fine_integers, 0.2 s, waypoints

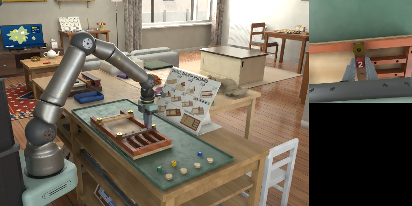R 548 -110 82, 0 0 -100, -29 -96 0, 21. Base. Camera -511 -1002 693, 73 59 -34, 63 -78 0
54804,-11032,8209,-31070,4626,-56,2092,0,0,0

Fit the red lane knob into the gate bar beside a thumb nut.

54803,-11031,7309,-31071,4644,-81,30,4,1,-2
